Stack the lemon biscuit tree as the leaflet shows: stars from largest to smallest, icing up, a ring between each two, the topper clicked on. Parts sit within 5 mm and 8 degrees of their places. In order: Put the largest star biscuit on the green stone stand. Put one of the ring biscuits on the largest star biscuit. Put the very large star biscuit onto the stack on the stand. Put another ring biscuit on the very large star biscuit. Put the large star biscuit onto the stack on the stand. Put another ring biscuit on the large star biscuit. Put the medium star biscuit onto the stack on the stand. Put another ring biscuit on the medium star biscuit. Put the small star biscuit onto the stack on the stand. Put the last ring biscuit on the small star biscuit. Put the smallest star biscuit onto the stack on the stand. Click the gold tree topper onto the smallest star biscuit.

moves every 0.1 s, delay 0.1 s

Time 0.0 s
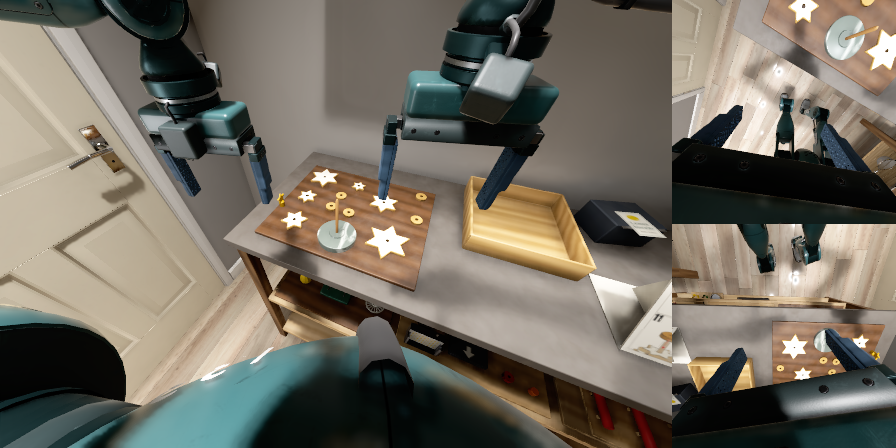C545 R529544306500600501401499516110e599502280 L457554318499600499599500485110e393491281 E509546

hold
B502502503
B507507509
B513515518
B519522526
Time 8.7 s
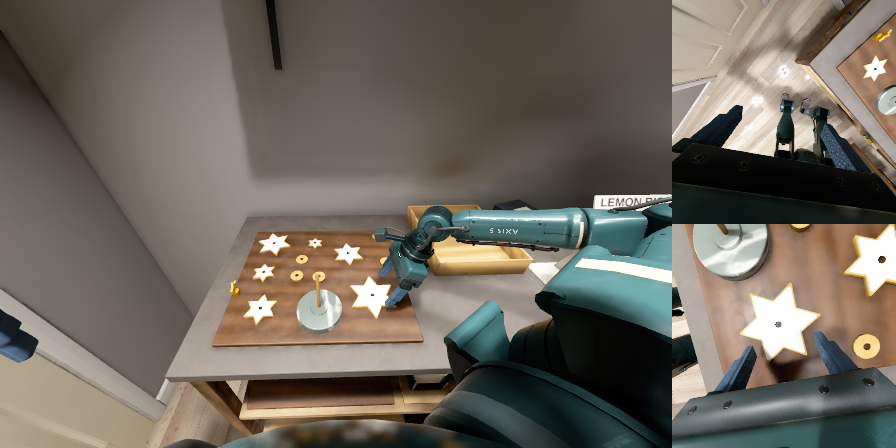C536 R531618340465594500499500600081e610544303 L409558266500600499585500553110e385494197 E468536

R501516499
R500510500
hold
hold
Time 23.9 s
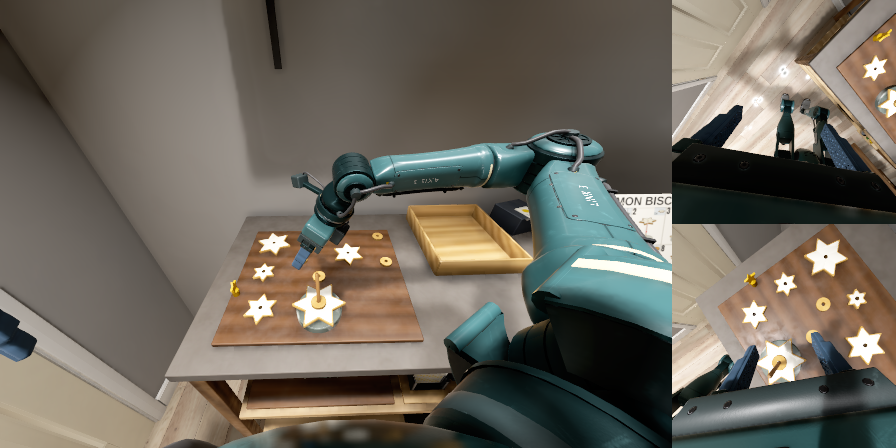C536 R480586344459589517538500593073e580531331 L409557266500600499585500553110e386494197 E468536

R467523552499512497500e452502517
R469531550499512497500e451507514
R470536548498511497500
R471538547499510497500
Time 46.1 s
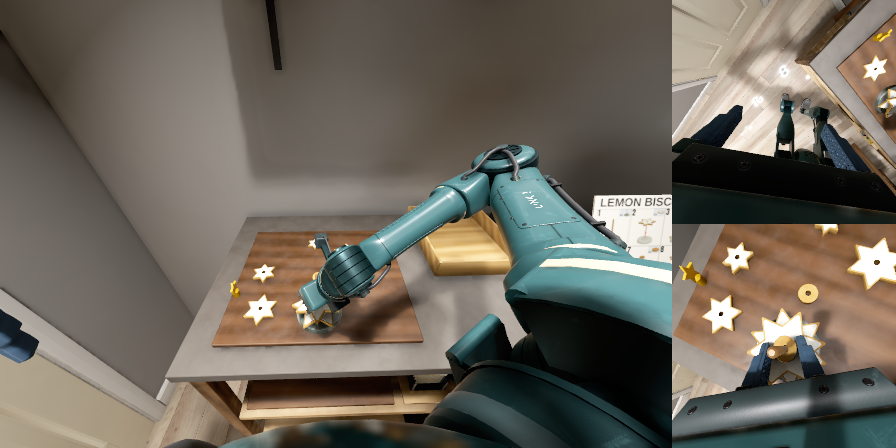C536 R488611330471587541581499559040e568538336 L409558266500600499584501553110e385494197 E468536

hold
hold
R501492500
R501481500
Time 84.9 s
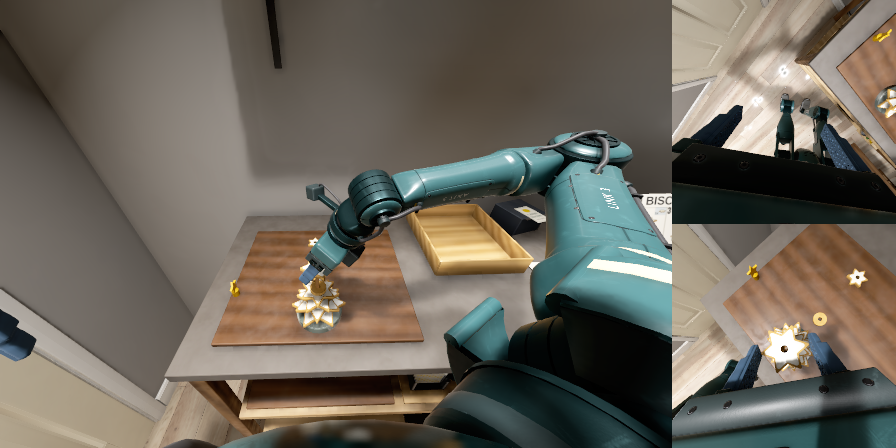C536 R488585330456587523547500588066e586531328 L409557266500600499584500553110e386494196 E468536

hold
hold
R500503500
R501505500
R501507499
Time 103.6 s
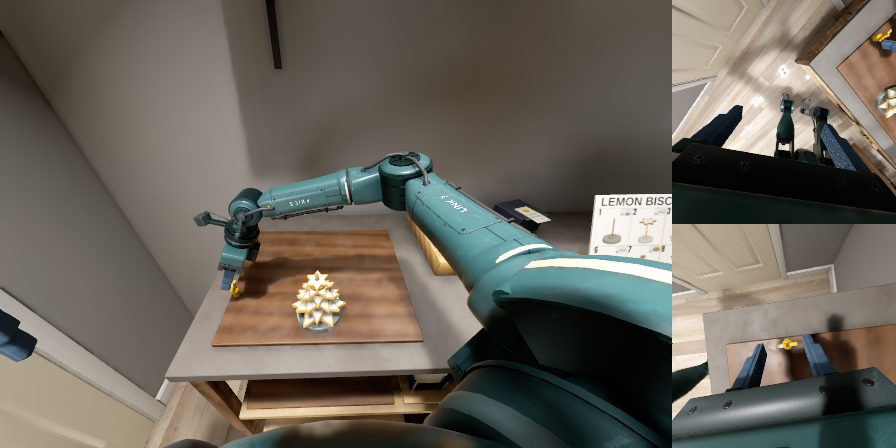C536 R433609342458591495489501599051e529542339 L409558266500600499585501553110e385494196 E468536

hold
hold
hold
R500511500500502500500e497500500
R499521501500504500494e496506499 Le500500500
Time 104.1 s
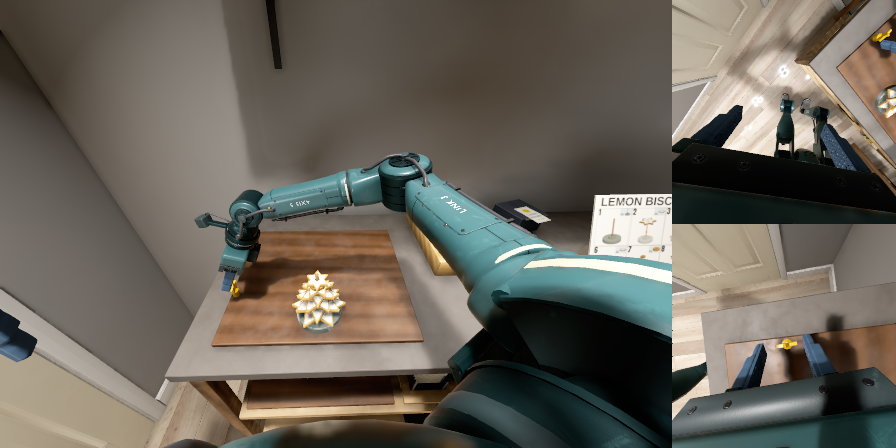C536 R433610342458591495490500599051e529542339 L409557266500600499584500553110e385494197 E468536

R499520501e496510499
R499513500e498506499
R500508499
hold
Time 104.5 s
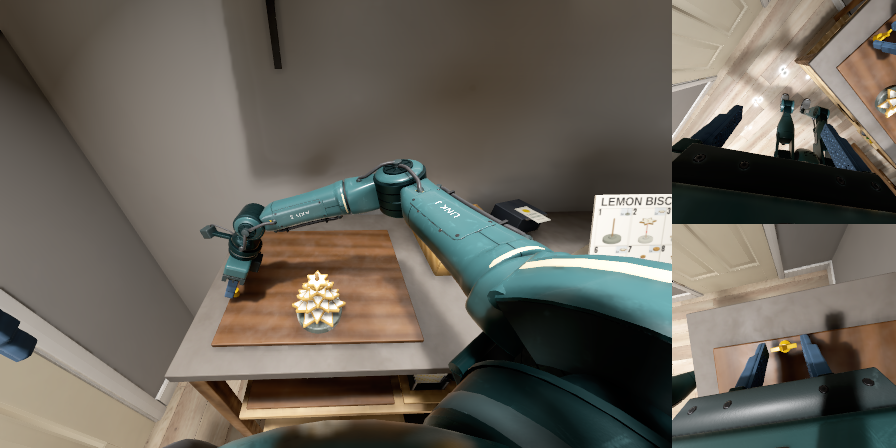C536 R433618342458591496493500600045e527545338 L409558266500600499585500553110e385494196 E468536

hold
R500500500500500500460
R500500500500500500460
R500500500500500500460
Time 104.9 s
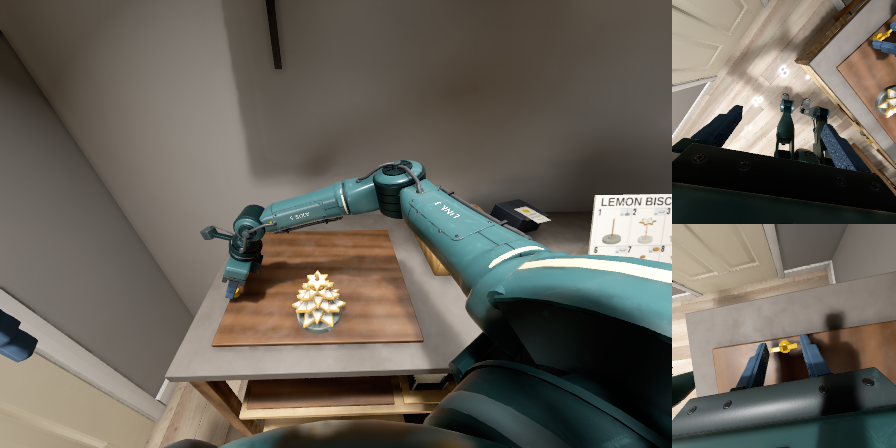C536 R433618342458591497492500600039e527545338 L409558266500600499585500553110e385494197 E468536

R500500500500500500464
hold
hold
R500491500
R503480500
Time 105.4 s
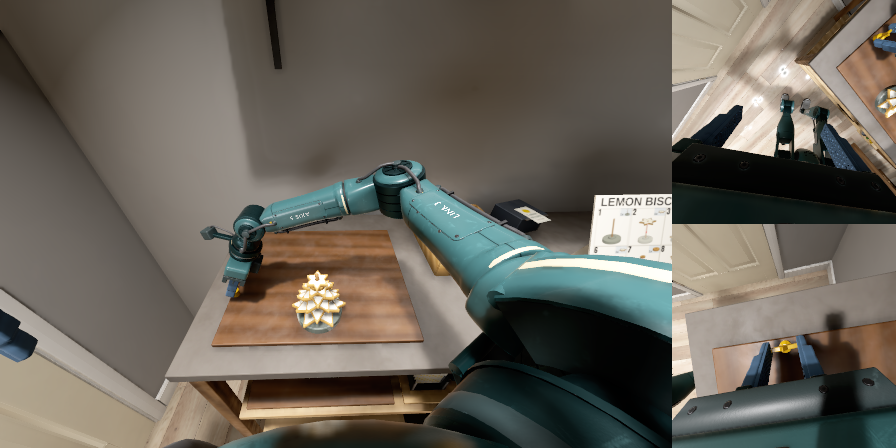C536 R433618342458591497492500600035e527545338 L409558266500600499585500553110e385494197 E468536

R514467497500501500500
R527459493
R541458491
R551462488
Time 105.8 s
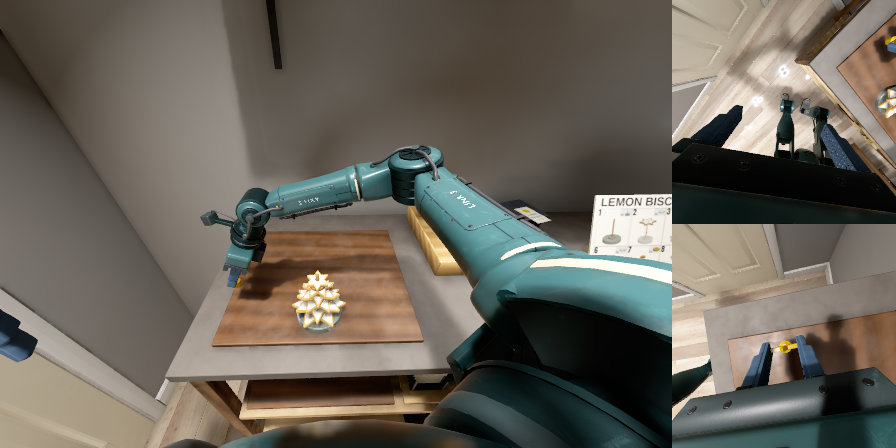C536 R439605341458591497494500600035e535538340 L409558266500600499585500553110e385494197 E468536

R556466487500501499500
R557468486
R558469486500501499500e560486485
R558471486
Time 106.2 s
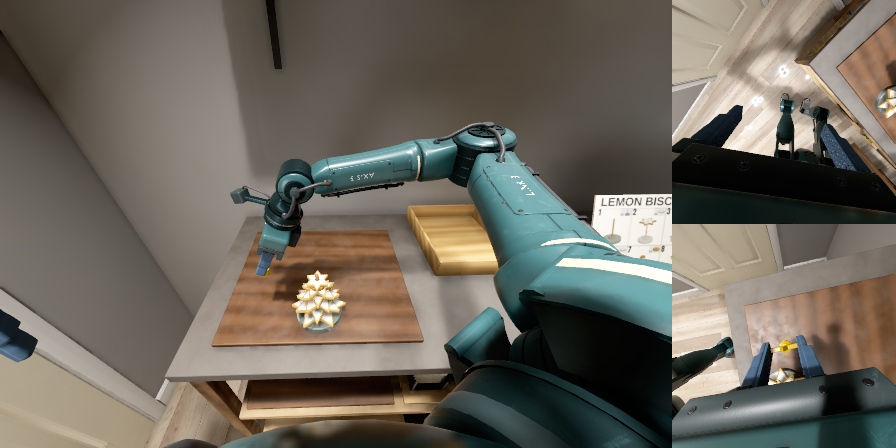C536 R462589335457590498495499600035e559530338 L409558266500600499585500553110e385494197 E468536

R554476486
R546484488499500499500
R530497493
R514508497
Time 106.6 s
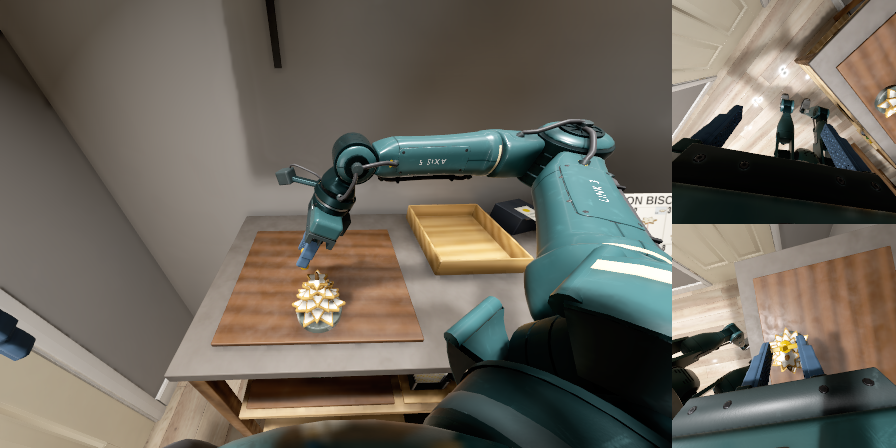C536 R484578330457590499496499600035e582528329 L409557266500600499585500553110e385494196 E468536

R504508499
hold
hold
hold
hold
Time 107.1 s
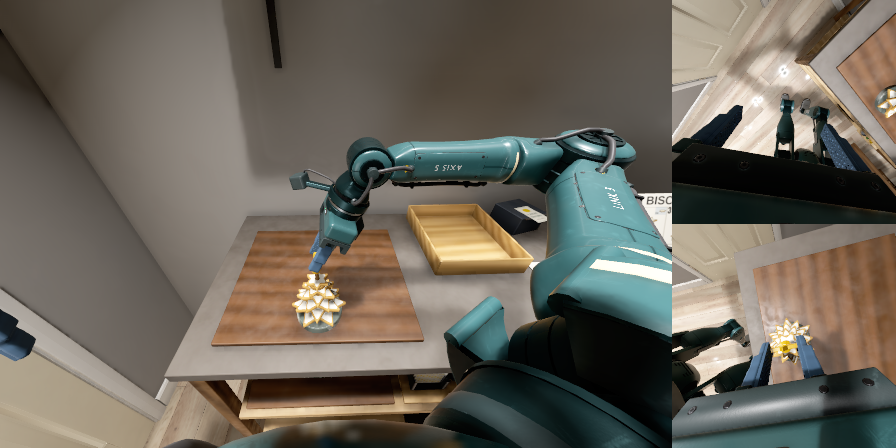C536 R488580329458591498496500600035e586530327 L409557266500600499585500553110e385494196 E468536

R500501500
R500503500
R500504500
R500505500
R500505500
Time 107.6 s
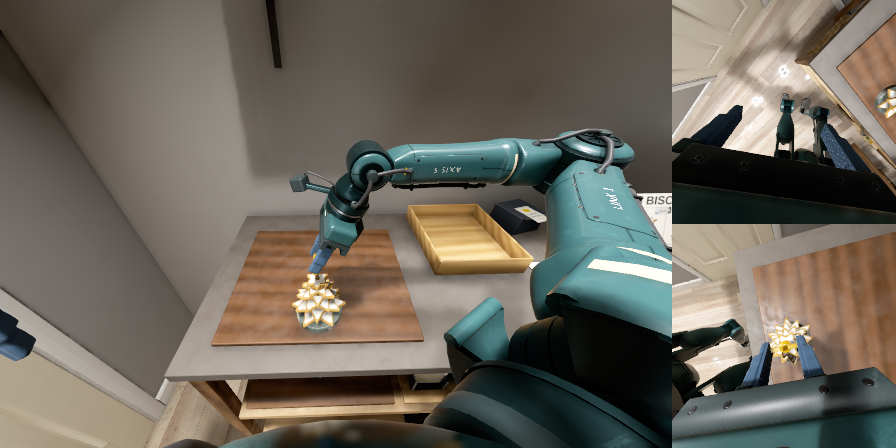C536 R488581329458591498496500600035e586530328 L409557266500600499585500553110e385494196 E468536

R500506500500501501500
R500506500
R500506499500500500500
R500499500
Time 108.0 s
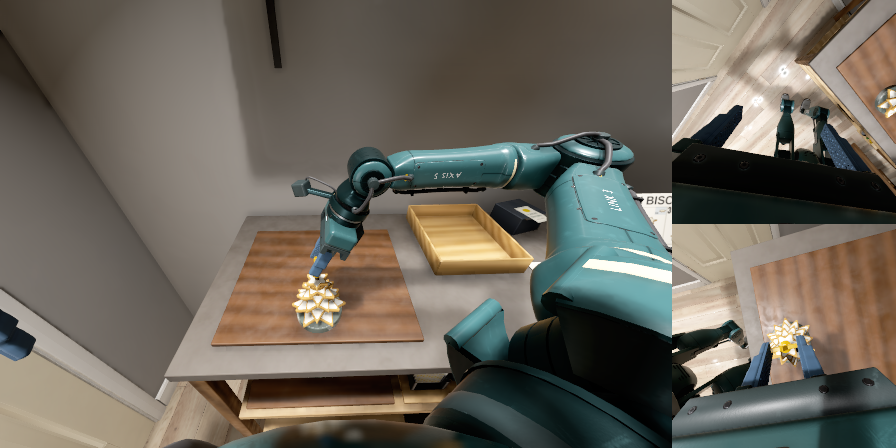C536 R488584329457590499497500600035e586531327 L409557266500600499585500553110e385494196 E468536

hold
hold
R500500499
hold
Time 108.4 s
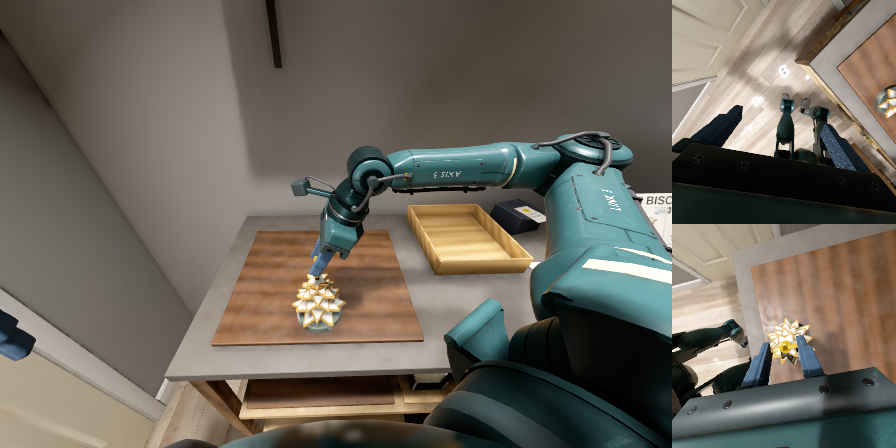C536 R488583329458591499497500600035e586531328 L409557266500600499585500553110e385494197 E468536

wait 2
R499502500
R499503500
R500504500
R500505499
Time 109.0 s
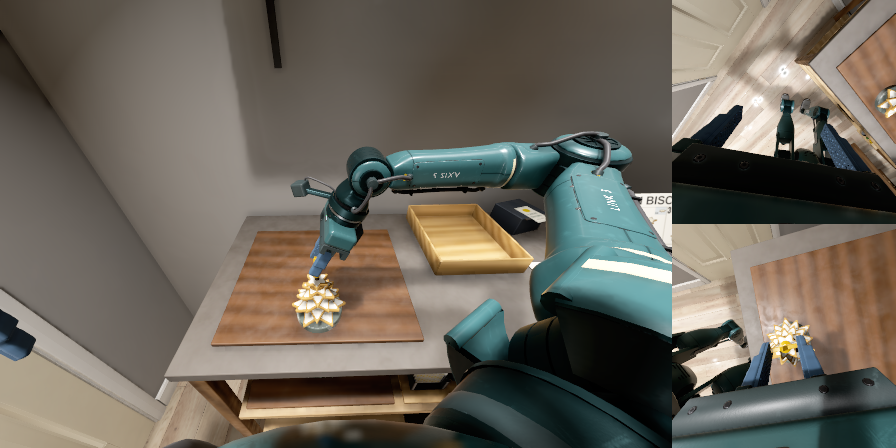C536 R488584329458591499497500600035e586531328 L409557266500600499585500553110e385494196 E468536

R500504499
R500503499
R500504499
R500505499
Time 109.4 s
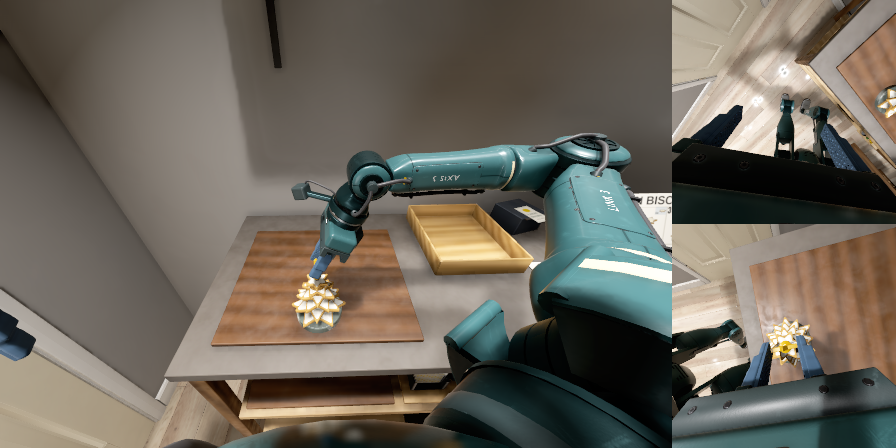C536 R488585329458591499497500600035e586532328 L409557266500600499585500553110e385494196 E468536

R500500500
hold
hold
hold
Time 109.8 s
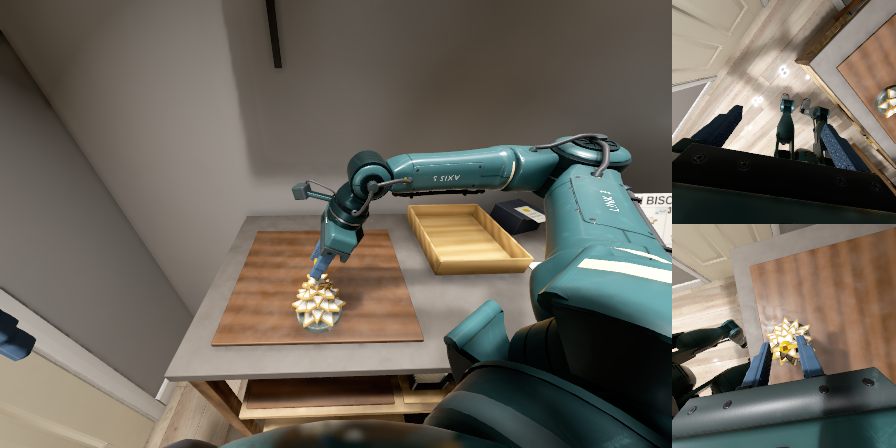C536 R488585329458591499497500600035e586532327 L409557266500600499585500553110e386494196 E468536

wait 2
R500504499
R500508499
R500510499
R500512499
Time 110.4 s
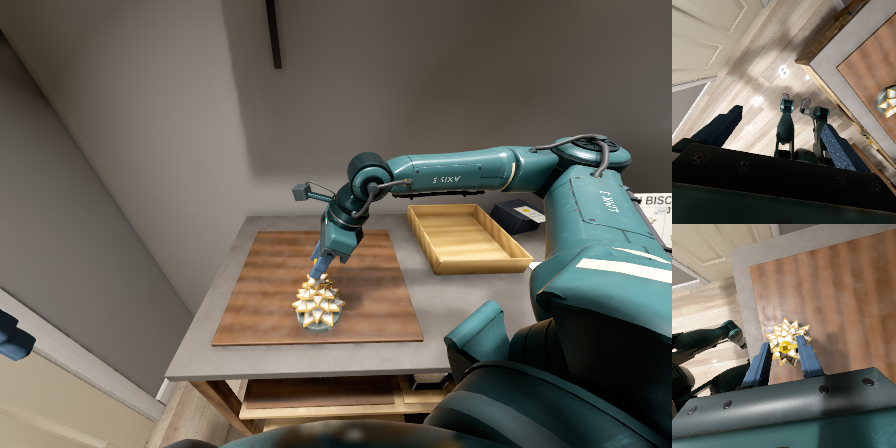C536 R488585329457590499497499600035e586532328 L409557266500600499585500553110e385494197 E468536

hold
R500511499
R500507499
R500502499
R500500499
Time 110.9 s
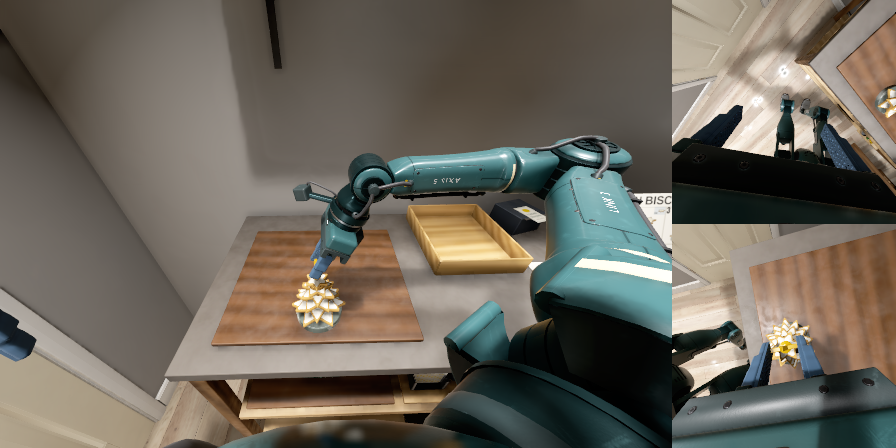C536 R488585329456590499497499600035e586533328 L409557266500600499585500553110e385494197 E468536

R500498499
hold
hold
R500500500
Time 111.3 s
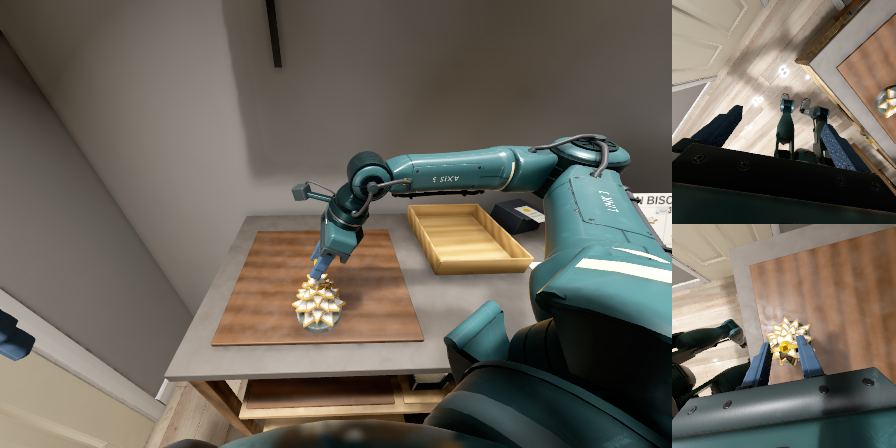C536 R488585329458591499497500600035e586532328 L409557266500600499585500553110e386494196 E468536

hold
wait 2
R500500499500500500517
hold
hold
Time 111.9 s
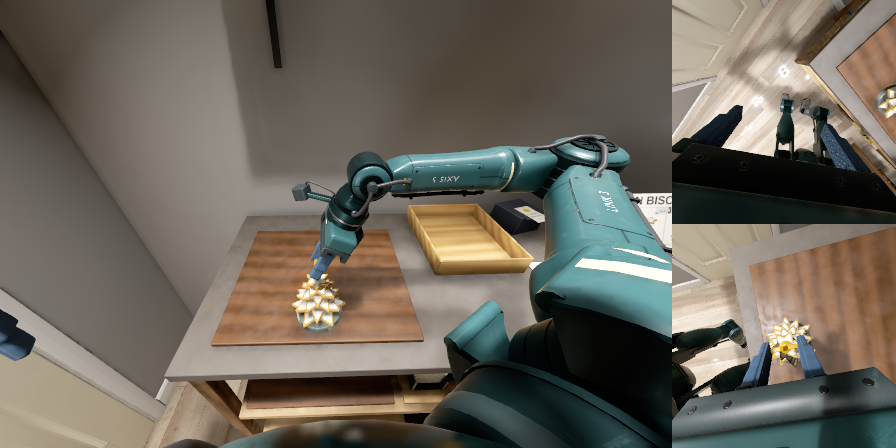C536 R488585329458591499497500600040e586532328 L409557266500600499585500553110e385494196 E468536

hold
R500499501500500500518
R500492500
R501482500
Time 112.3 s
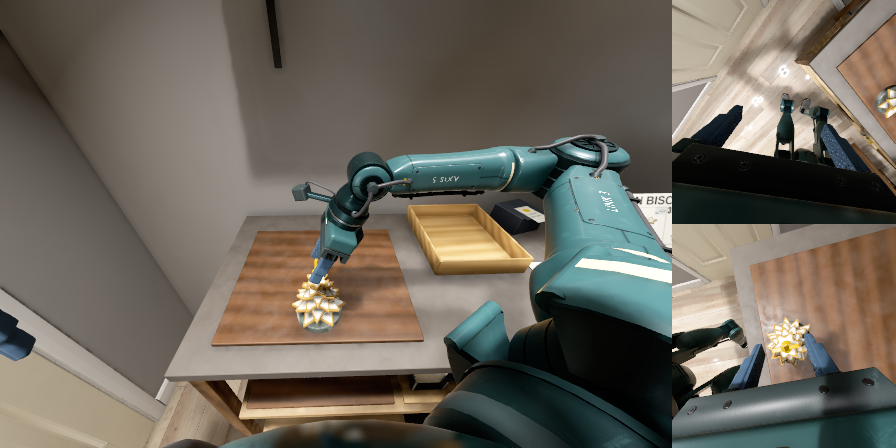C536 R488585329458591499497500600060e586532328 L409557266500600499585500553110e385494196 E468536

R507467502
R515454506
R532458511
R549471517
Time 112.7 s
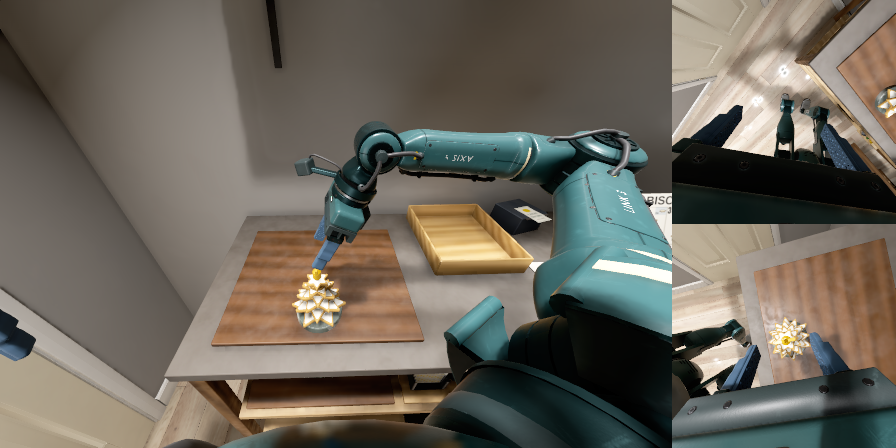C536 R491572330457590499497500600070e589530325 L409557266500600499585500553110e386494196 E468536

R555484520
R552492518
R538496513
R524499509
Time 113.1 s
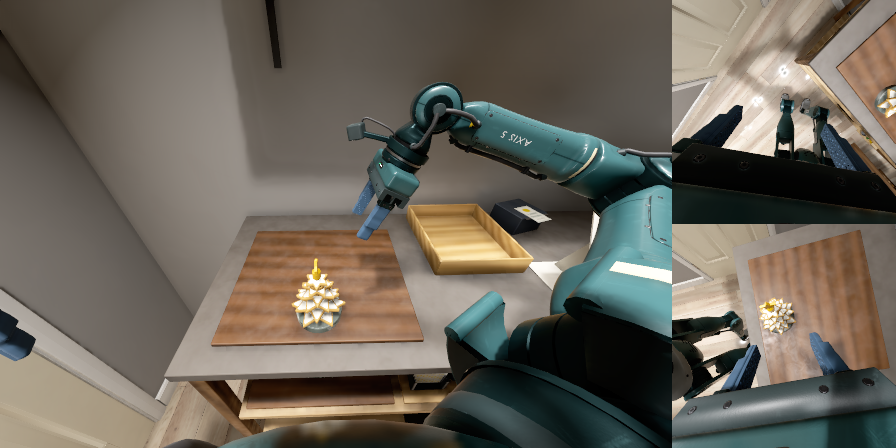C536 R513563337457590499497500600070e603536313 L409557266500600499585500553110e385494196 E468536

R512500505
hold
hold
hold
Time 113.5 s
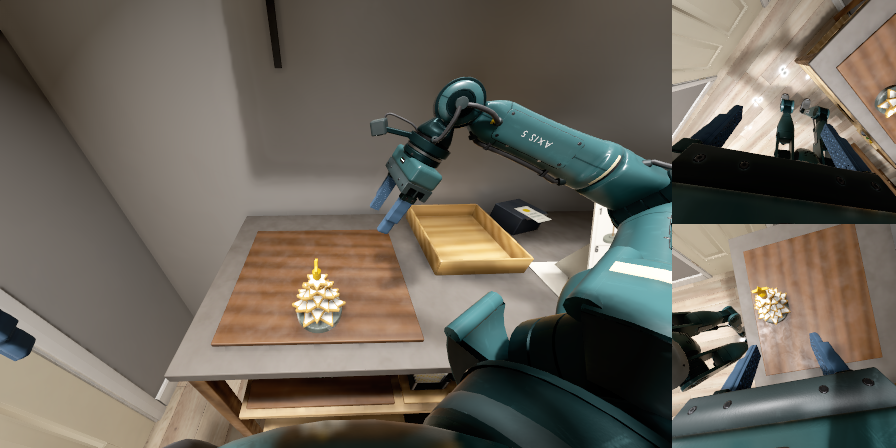C536 R519562340458591498497500600070e606538310 L409557266500600499584500553110e385494196 E468536

hold
hold
hold
hold
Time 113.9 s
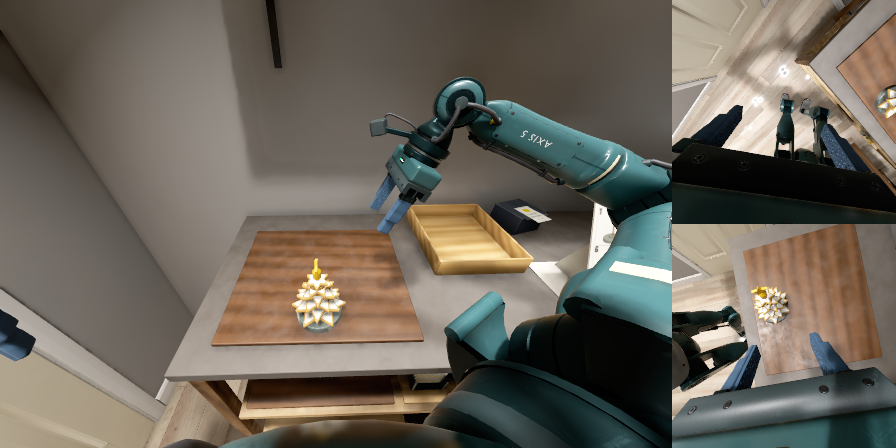C536 R519562340458591498497500600070e606538310 L409557266500600499585500553110e385494196 E468536

hold
hold
hold
hold
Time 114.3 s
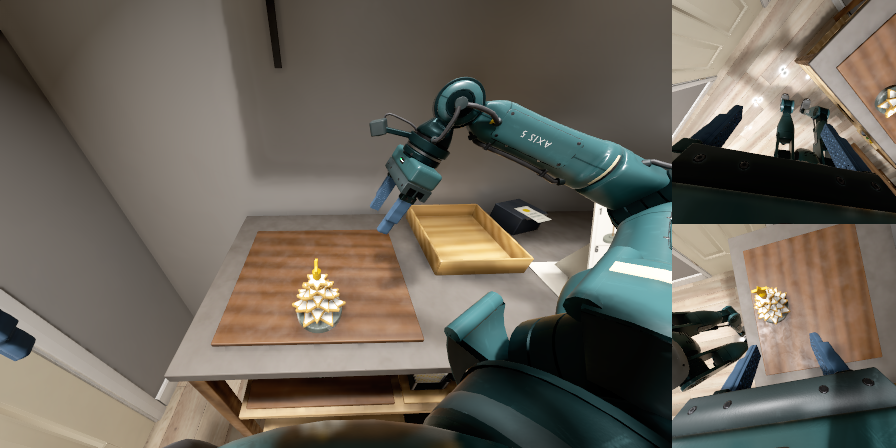C536 R519562340458591499497500600070e606538310 L409557266500600499585500553110e386494196 E468536

done
